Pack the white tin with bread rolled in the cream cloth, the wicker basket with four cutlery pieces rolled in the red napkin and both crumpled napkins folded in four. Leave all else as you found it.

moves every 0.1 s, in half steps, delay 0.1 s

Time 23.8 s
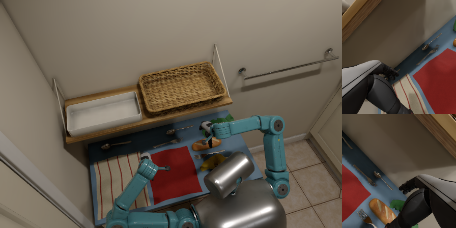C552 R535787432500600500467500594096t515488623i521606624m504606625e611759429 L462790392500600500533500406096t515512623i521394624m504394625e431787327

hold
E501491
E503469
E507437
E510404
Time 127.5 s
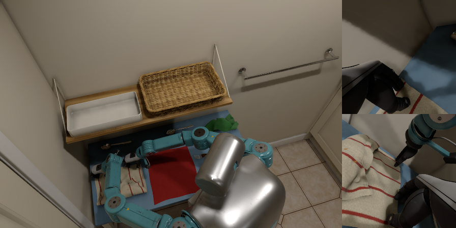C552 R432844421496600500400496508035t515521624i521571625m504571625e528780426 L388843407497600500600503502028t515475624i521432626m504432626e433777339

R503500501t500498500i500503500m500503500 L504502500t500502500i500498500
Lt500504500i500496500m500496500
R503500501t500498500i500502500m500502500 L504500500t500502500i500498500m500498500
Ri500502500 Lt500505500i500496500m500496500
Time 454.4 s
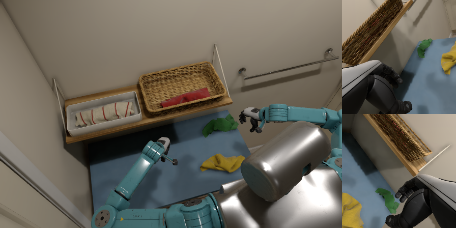C552 R580753424500600500450500587044t515517624i521576625m504576625e664721399 L483766395500600500481500402044t515482624i521424625m504424625e440728310

R500546500e496558502 L500546500e499546502
R500546500e498554503 L499546502e499544502
R500544500e498552503 L499544502e499544502
R500542500e498552503 L500542500e499542502
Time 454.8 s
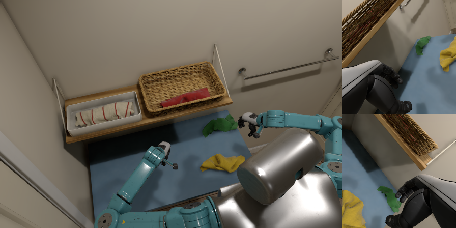C552 R580763424501600500450500587044t515517624i521576625m504576625e664733400 L483776395500600500481500402044t515482624i521424625m504424625e440737310

R500540500e497552505 L500540500e499542502
R500542500e497554505 L500542500e498542503
R499544502e497556505 L500544500e496544502
R500544500e497556505 L500542500e496544502
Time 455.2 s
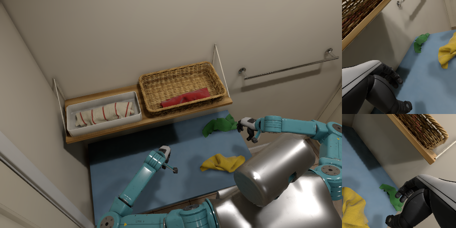C552 R580772424500600500450500587044t515517624i521576625m504576625e663744400 L483785395500600500481500402044t515482624i521424625m504424625e439746310

R500542500e495558504 L500542500e496544502
R500538500e494556505 L501540498e496542502
R500532500e493552507 L501534498e495540504
R500524500e493542507 L500522500e498530503
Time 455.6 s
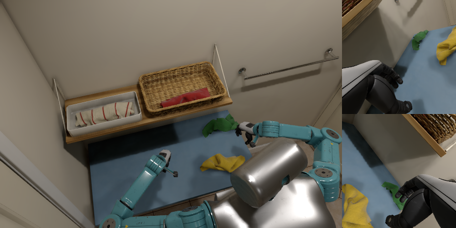C552 R580781424500600500450500587044t515517624i521576625m504576625e662756402 L483794395500600500481500402044t515482624i521424625m504424625e439755311

R500512500e493528503 L500510500e499518502
Re496514499
hold
hold
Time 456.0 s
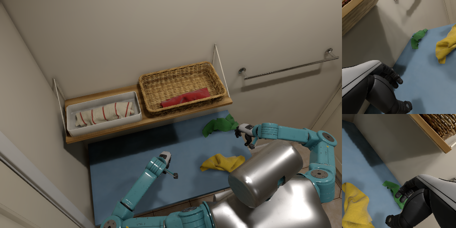C552 R580783424500600500450500587044t515517624i521576625m504576625e661760402 L483795395500600500481500402044t515482624i521424625m504424625e438757311

R500502500
hold
E499500
E484502
E458506
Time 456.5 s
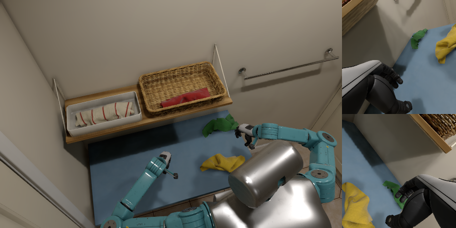C552 R580783424501600500450500587044t515517624i521576625m504576625e661760402 L483795395500600500481500402044t515482624i521424625m504424625e439757311

E433510
E424511
E440509
hold
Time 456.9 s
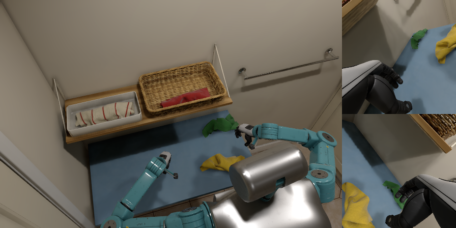C552 R580783424501600500450500587044t515517624i521576625m504576625e661760402 L483796395500600500481500402044t515482624i521424625m504424625e439757311

hold
hold
hold
hold
hold
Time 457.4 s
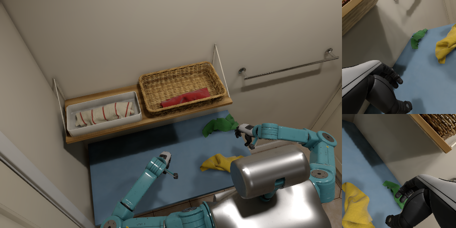C552 R580783424501600500450500587044t515517624i521576625m504576625e661760402 L483796395500600500481500402044t515482624i521424625m504424625e439757311

L502502501
L516512509500496500500
L533524515500492500500
L546532521500490500500
L550534522500488500500
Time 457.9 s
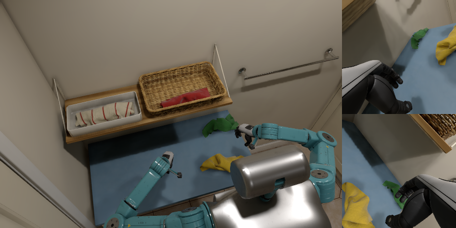C552 R580783424501600500450500587044t515517624i521576625m504576625e661760402 L489800398500600500486500401044t515482624i521424625m504424625e442765316

L557538526500486500500
L563542528500486500500
L569546529500486500500
L570550532502484501500
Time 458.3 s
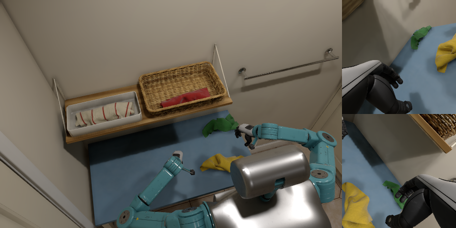C552 R580783424501600500450500587044t515517624i521576625m504576625e661760402 L504810404501600500498500400044t515482624i521424625m504424625e453778327

L572550532502484501500
L572550531500484500500
L571548530500484500500
L567546529500484500500
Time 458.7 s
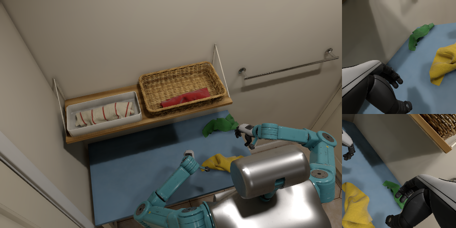C552 R580783424501600500450500587044t515517624i521576625m504576625e661760402 L519820411500600500510500400044t515482624i521424625m504424625e468789336

L559540527502486501500
L551536525502488501500
L546532521500490500500
L541528518500492500500e540508519
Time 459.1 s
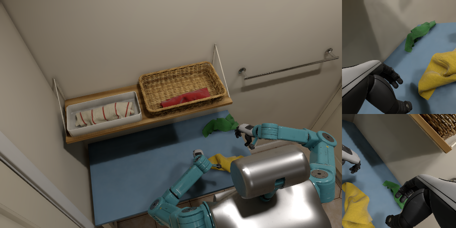C552 R580783424501600500450500587044t515517624i521576625m504576625e661760402 L529827415500600500518500402044t515482624i521424625m504424625e481794341

L526516511
hold
hold
hold
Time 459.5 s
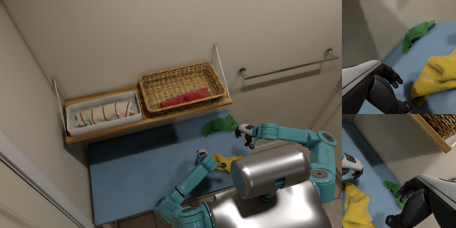C552 R580783424501600500450500587044t515517624i521576625m504576625e661760402 L532829417500600500519500402044t515482624i521424625m504424625e484794343

hold
L502518501500498500500
L501536502
L503550503
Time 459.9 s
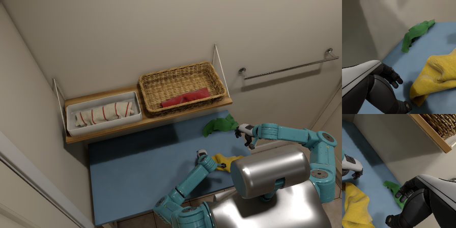C552 R580783424501600500450500587044t515517624i521576625m504576625e661760402 L532833417500600500520500402044t515482624i521424625m504424625e485795342

L505554505
L505552505
L503542503
L501524502
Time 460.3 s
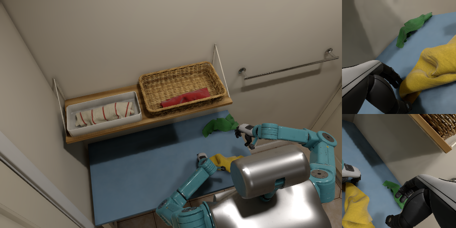C552 R580783424501600500450500587044t515517624i521576625m504576625e661760402 L533843418500600500520500402044t515482624i521424625m504424625e487796340

L500508500
hold
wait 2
L500502500
L500504500
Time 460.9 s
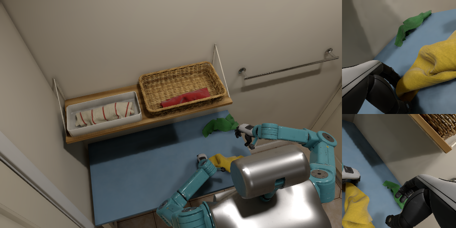C552 R580783424501600500450500587044t515517624i521576625m504576625e661760402 L533844418500600500520500402044t515482624i521424625m504424625e487796340

L500506500
L500506500
L500506500
L500504500
